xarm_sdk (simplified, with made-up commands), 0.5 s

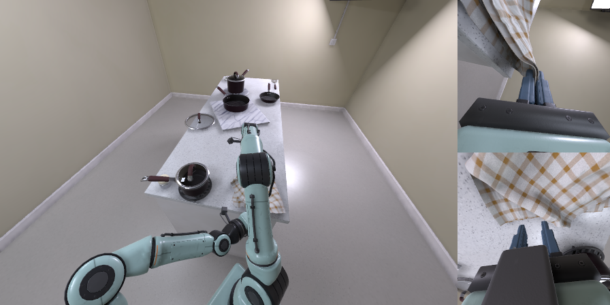R 321 -538 1002, 5 -1 -100, -50 86 -4, 30. L 100 -367 1007, -17 -95 -26, -13 -23 96, 7. Camera 10 -61 1623, 48 -54 -69, -75 -67 0
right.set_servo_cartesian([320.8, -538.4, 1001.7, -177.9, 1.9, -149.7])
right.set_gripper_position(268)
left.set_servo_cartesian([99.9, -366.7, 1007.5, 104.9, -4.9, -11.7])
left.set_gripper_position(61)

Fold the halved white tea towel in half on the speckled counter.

right.set_servo_cartesian([296.5, -434.7, 992.2, -180.1, 3.6, -149.8])
right.set_gripper_position(336)
left.set_servo_cartesian([88.8, -371.6, 1012.2, 104.9, -4.9, -7.5])
left.set_gripper_position(50)
